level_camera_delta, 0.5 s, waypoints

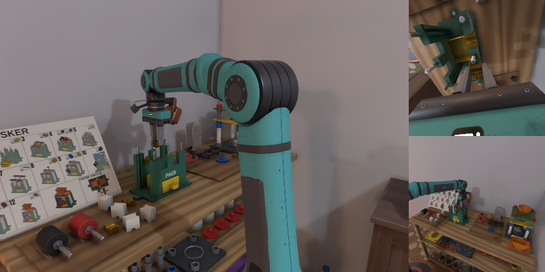R -177 294 1026, 0 100 0, -76 0 65, 25. Base. Camera 464, 0 26 97, 100 0 0

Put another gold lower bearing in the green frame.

R501511499500500500475 B500500500
